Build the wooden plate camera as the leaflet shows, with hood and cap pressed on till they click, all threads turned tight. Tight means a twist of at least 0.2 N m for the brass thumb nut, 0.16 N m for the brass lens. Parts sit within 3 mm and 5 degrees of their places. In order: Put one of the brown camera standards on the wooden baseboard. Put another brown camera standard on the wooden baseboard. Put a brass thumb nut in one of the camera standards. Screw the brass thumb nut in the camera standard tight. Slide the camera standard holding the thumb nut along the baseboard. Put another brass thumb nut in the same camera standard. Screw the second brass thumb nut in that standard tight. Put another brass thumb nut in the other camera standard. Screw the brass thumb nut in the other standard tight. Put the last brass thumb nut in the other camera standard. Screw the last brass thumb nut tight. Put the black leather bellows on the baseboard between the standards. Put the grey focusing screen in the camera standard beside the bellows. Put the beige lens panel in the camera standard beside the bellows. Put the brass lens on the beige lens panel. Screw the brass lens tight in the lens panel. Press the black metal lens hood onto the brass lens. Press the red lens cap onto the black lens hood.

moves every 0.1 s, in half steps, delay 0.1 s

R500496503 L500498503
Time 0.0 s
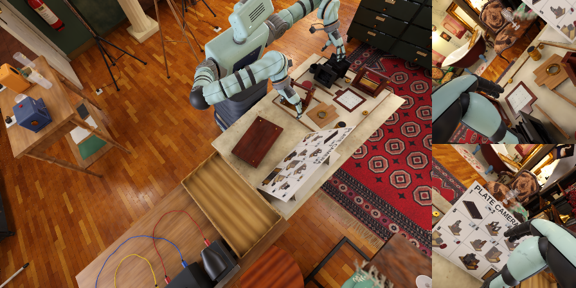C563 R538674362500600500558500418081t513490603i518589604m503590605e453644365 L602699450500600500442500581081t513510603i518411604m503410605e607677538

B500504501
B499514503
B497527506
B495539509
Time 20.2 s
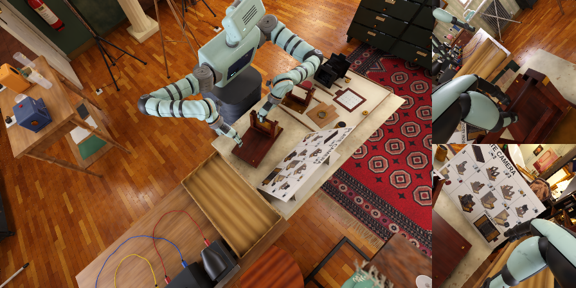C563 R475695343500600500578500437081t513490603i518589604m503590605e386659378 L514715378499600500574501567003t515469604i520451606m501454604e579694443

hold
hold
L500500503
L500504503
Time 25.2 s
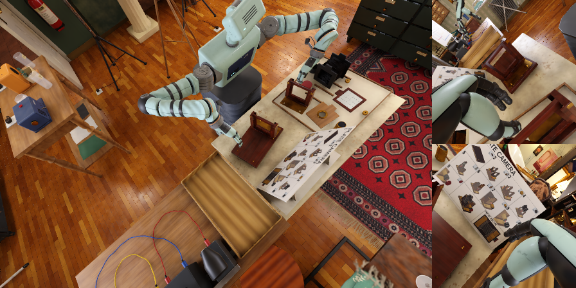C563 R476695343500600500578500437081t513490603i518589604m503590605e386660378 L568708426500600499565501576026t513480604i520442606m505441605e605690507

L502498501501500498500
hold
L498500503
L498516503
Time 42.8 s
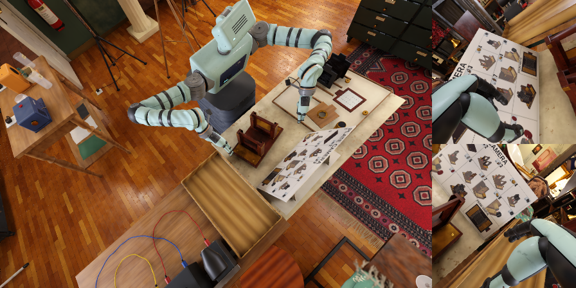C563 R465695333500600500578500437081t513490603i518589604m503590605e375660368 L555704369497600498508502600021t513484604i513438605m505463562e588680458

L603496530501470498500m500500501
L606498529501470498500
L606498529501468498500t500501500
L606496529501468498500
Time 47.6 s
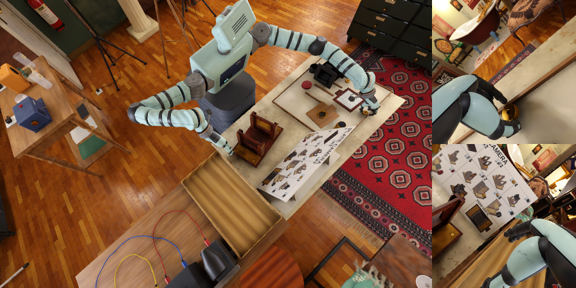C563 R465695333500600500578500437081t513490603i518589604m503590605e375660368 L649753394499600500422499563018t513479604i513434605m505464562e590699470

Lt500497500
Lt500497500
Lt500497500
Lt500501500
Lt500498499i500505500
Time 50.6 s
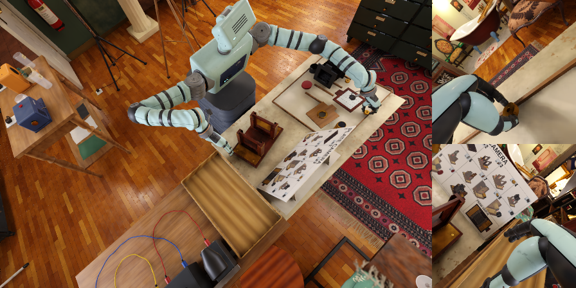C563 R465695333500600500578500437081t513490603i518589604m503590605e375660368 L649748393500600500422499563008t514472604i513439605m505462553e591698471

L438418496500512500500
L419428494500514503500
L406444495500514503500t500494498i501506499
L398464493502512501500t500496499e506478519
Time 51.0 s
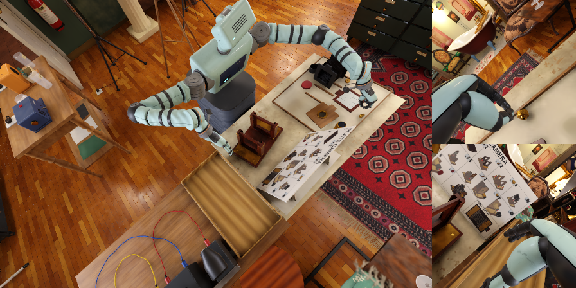C563 R465695334500600500578500437081t513490603i518589604m503590605e375660368 L634732392501600500428500570000t515461601i514451603m505462553e593691478

L412482494502510501500t498507504i499497503m500501509e503484510
L455492496t499505503i499497502
Lt499503503i499500502m500500508
Lt499498501i500504500
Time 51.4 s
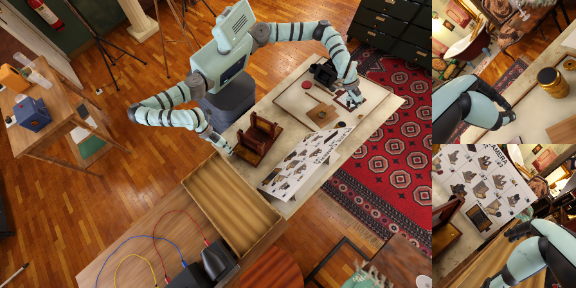C563 R465695333500600500578500437081t513490603i518589604m503590605e375660368 L621729391501600501432500573000t513465604i513449605m505464559e594687482

L499496502500500500500i500505500
L499496502t500498500i501506500
Lt500502500i500503500
L503500502499492502500t500510500i499496500
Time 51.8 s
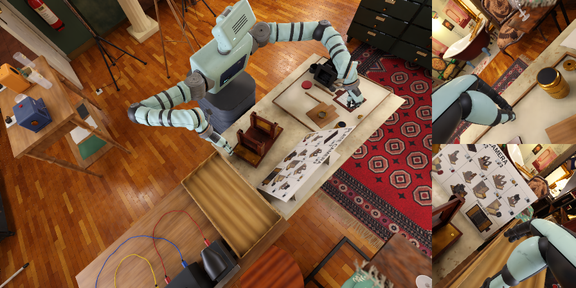C563 R465695333500600500578500437081t513490603i518589604m503590605e375660368 L620729390501600501432500573000t513464605i513453606m505463563e594687482

L508502503498484503500t500515499i499489499
L510504503495476504500t500518500i499483500
L512506501495468504500t500514500
L513506502495464504500i500492500
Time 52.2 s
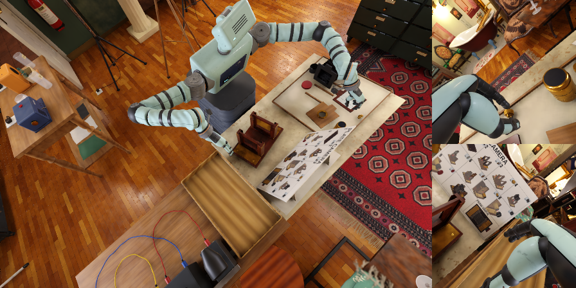C563 R465695333500600500578500437081t513490603i518589604m503590605e375660368 L622730391498600498422500563015t513480605i513441606m505463563e594687481

L515504504493464502500
L515506504493464502500
L515508504493464502500
L515508504493464502500
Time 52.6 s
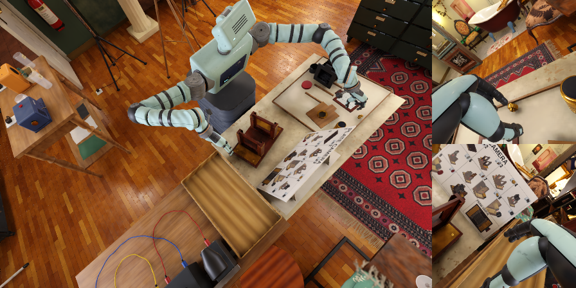C563 R465695333500600500578500437081t513490603i518589604m503590605e375660368 L626732391497600493408500539023t512485605i513436605m505463563e594688478

L513506502493464502500
L513506502492464501500
L515506504492464501500
L513506502493464500500
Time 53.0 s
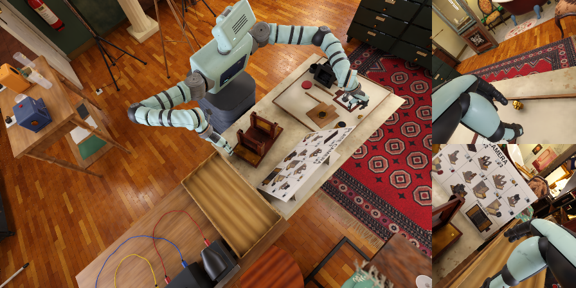C563 R465695333500600500578500437081t513490603i518589604m503590605e375660368 L629734391498599487401500516023t512485605i513436605m505463563e593689475

L513506502493464500500
L513508502493464500500
L513506502492464497500
L512506504492464497500
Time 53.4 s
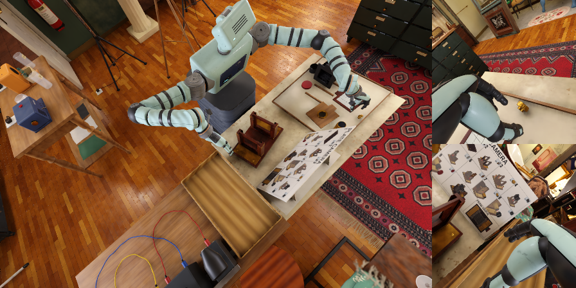C563 R465695333500600500578500437081t513490603i518589604m503590605e375660368 L633737391503598481401499484023t512485605i513436605m505463563e592691470

L512506504492464497500
L513506502492464497500
L513506502492464497500e485502464
L512508504495466496500e483502462
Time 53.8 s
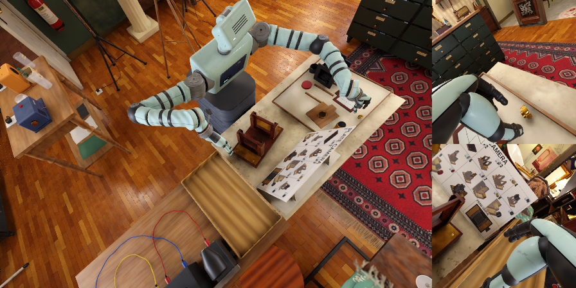C563 R465695333500600500578500437081t513490603i518589604m503590605e375660368 L636739391511597477409500458023t512485605i513436605m505463563e590693465

L510506503495466496500
L509504502495472496500
L506502502495478496500
L505500504497486498500
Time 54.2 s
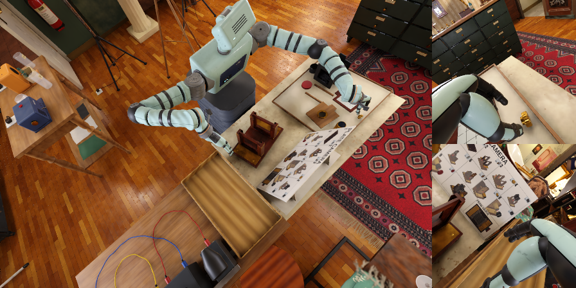C563 R465695333500600500578500437081t513490603i518589604m503590605e375660368 L639740391517596476420500440023t512485605i513436605m505463563e587693458

L500498503
hold
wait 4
L501498506
hold
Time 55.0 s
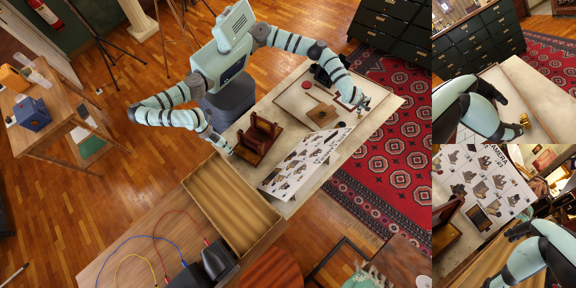C563 R465695333500600500578500437081t513490603i518589604m503590605e375660368 L639741391520595476424500435023t512485605i513436605m505463563e586694456

hold
L500502500505508504500
L502506497510516507500
L505510494514520508500
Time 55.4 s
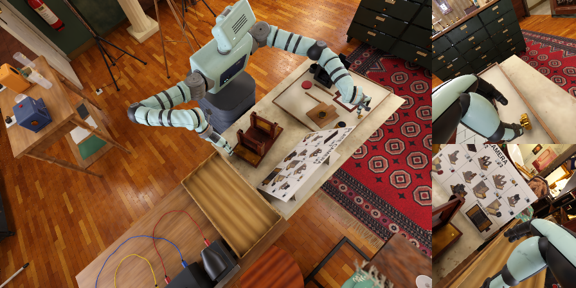C563 R465695333500600500578500437081t513490603i518589604m503590605e375660368 L640742391518596477423500437023t512485605i513436605m505463563e586694456

L505516494516524509500
L505520494516522509500
L504526495512518507500
L502530497508512503500
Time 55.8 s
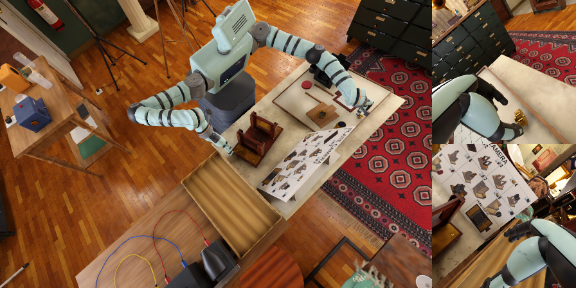C563 R465695333500600500578500437081t513490603i518589604m503590605e375660368 L641746389508599486413500450023t512485605i513436605m505463563e582695450

L501532498
L499518502
hold
hold
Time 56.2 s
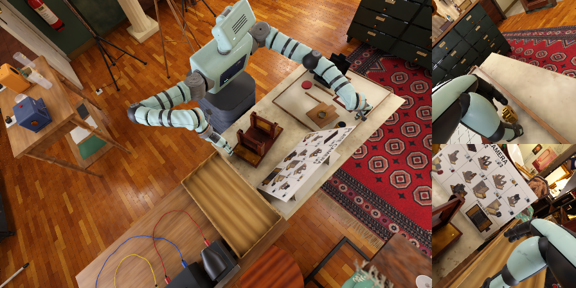C563 R465695333500600500578500437081t513490603i518589604m503590605e375660368 L642752388506599490411500455023t512485605i513436605m505463563e579697446

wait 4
L496496505
hold
hold
Lt500495500i500503500
Lt500493500i500505500
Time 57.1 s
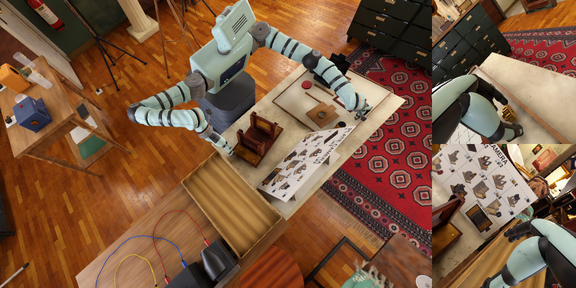C563 R465695333500600500578500437081t513490603i518589604m503590605e375660368 L642752388506599489411501455023t512485605i513436605m505463563e579697446

Li500505500
Lt500494500i500505500
Lt500495500i500505500
Lt500495500i500505500
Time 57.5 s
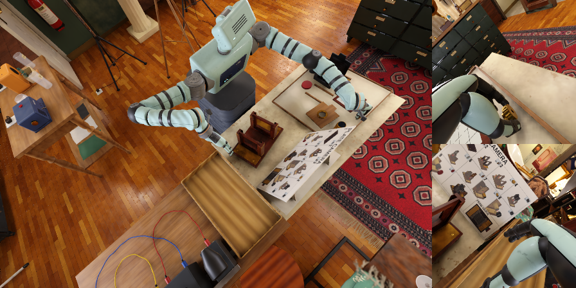C563 R465695333500600500578500437081t513490603i518589604m503590605e375660368 L642752388506599489411501455014t513479605i513441605m505463563e579697446

Lt500499499i500502499
Lt501495498i501506498m500500499
Lt501490497i501510497m500500497
hold
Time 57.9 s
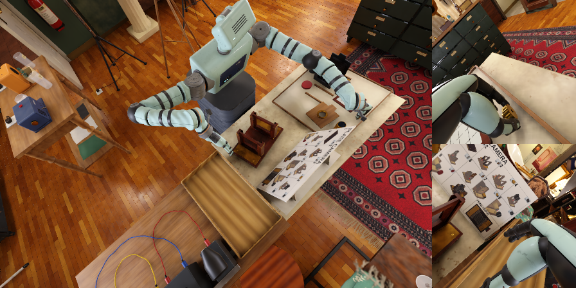C563 R465695333500600500578500437081t513490603i518589604m503590605e375660368 L642752388506599489411501455011t513477605i513443605m505463563e579697446

L496496505m500500497
Lm500500497
hold
Lm500500497
hold
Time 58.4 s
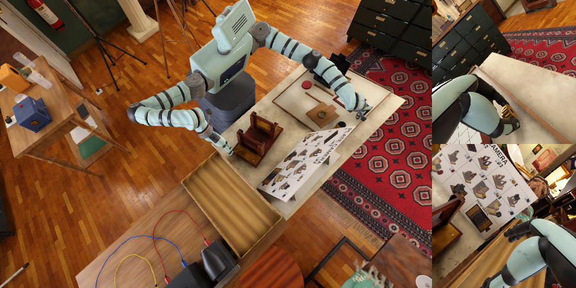C563 R465695333500600500578500437081t513490603i518589604m503590605e375660368 L642752388506599489411501455010t513476604i513444605m505463558e579697446

L496496505497500500500
L497494508491500496500m500500498
L496490509482500491500
L496488512476500489500
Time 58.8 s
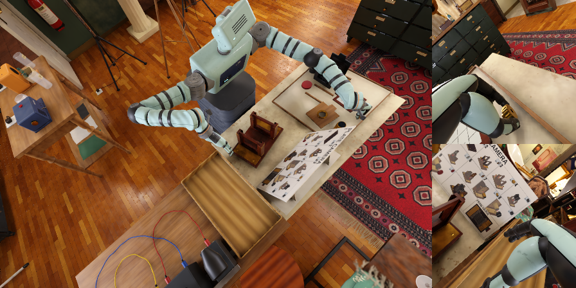C563 R465695333500600500578500437081t513490603i518589604m503590605e375660368 L641752388509598485411501455010t513476604i513444605m505463555e581698449

L495488514470500487500m500499498
L492492511468500486500e528502559
L490498507468500486500e520504550
L491500506466500485500e513510542
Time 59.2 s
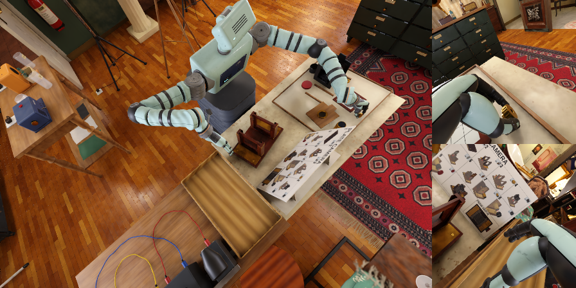C563 R465695334500600500578500437081t513490603i518589604m503590605e375660368 L640750389519591464411500455011t513476604i512444605m505462553e589698464

L489502504466500485500
L489502504468500486500
L491504506469500484500e500540533
L490504503468500483500e492558534
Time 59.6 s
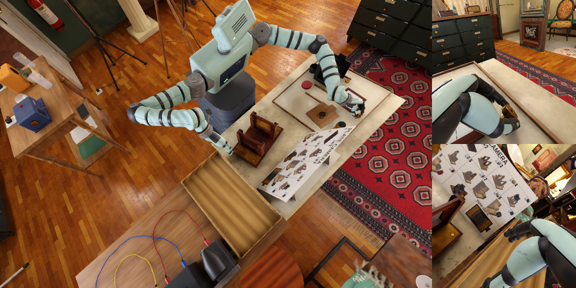C563 R465695333500600500578500437081t513490603i518589604m503590605e375660368 L639751389529577443411500454011t513476604i512444605m505462553e591700474

L490504500466500485500e480580533
L499496502500500500500
hold
hold
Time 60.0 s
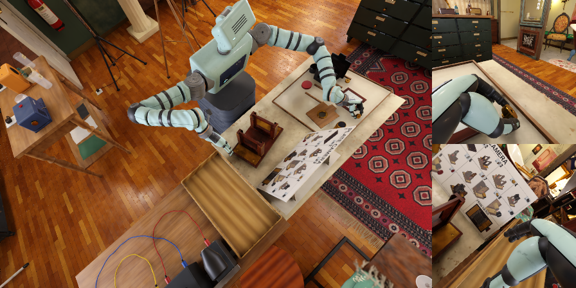C563 R465695333500600500578500437081t513490603i518589604m503590605e375660368 L638750388532570436411500455011t513476604i512444605m505462553e591706478

L500496503
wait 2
L498488503503504502500
L499474504509512504500e502496507
L499458504514520505500e506488512
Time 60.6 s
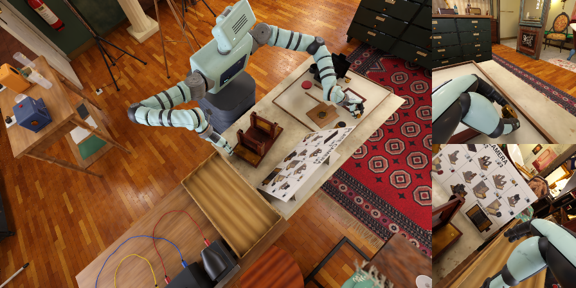C563 R465695333500600500578500437081t513490603i518589604m503590605e375660368 L638750389531571437410500456011t513476604i512444605m505462553e591705478

L496450505518526506500t500491497
L480454510514530505500
L454468518506532502500
L432482524496534499500
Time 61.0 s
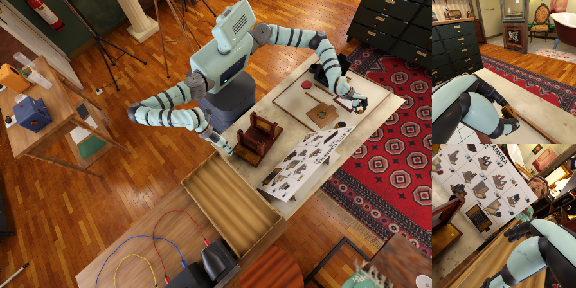C563 R465695333500600500578500437081t513490603i518589604m503590605e375660368 L636741390517579440404500473011t512476604i512444605m505462553e593700483

L418492526488534499500
L413500530487534500500
L411502528486534502500e497490560
L411500528485534504500e495488556
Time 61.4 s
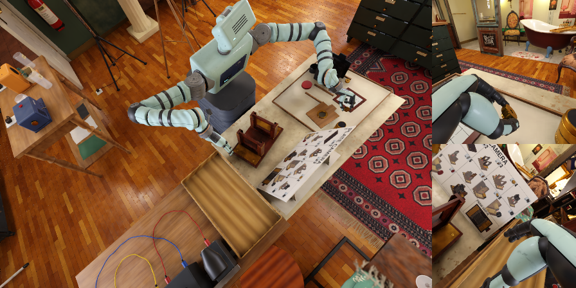C563 R465695333500600500578500437081t513490603i518589604m503590605e375660368 L619739395502575434400501498010t512476604i512444605m505462553e593698498

L410500527485536504500e493492552
L411502526485536504500e492494547
L412502527486536505500
L411500528485536506500
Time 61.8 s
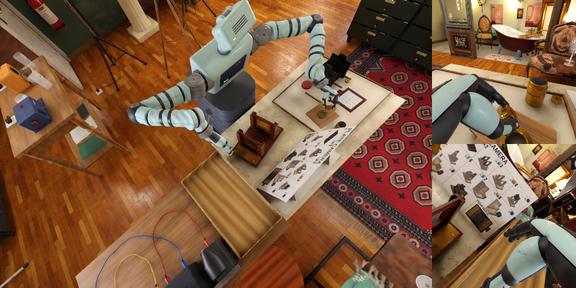C563 R465695333500600500578500437081t513490603i518589604m503590605e375660368 L599739400483567428403501523010t512476604i512444605m505462553e592695509

L410500527487534508500
L411502526487534508500
L412502524486536509500
L420508523488532509500
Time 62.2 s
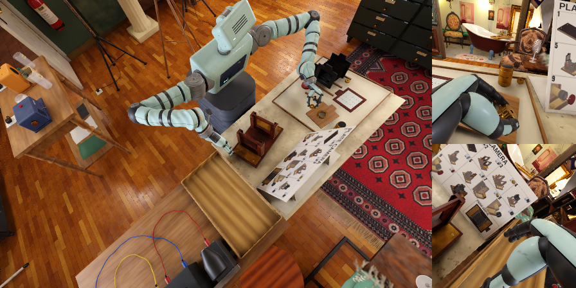C563 R465695334500600500578500437081t513490603i518589604m503590605e375660368 L581739404465560428410501544010t512476604i512444605m505462553e589696517

L434518521491526508500
L456528515494518505500
L480534507
L495528504
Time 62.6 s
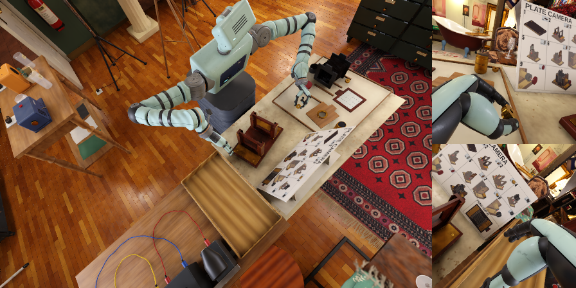C563 R465695333500600500578500437081t513490603i518589604m503590605e375660368 L564743409446552433422501563010t512476604i512444605m505462553e587701522

hold
L499500502
hold
hold
hold
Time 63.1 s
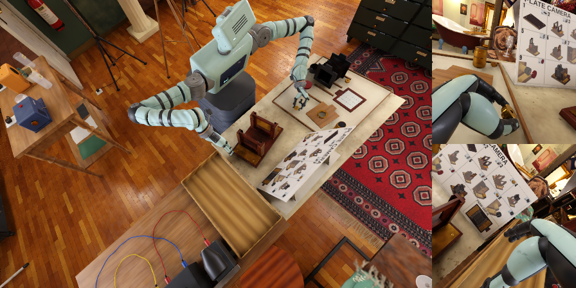C563 R465695333500600500578500437081t513490603i518589604m503590605e375660368 L564747409446552434423500564010t512476604i512444605m505462553e586705522

hold
L500498500
hold
L500496500
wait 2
L499506502
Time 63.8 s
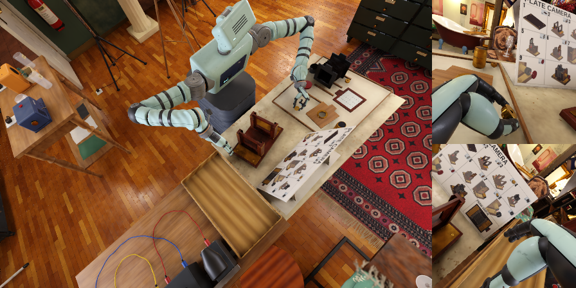C563 R465695333500600500578500437081t513490603i518589604m503590605e375660368 L564747409446552434423500564010t512476604i512444605m505462553e586705521

L498514503e499506494
L498516503502500501500e499506494
L499514504
L499514504
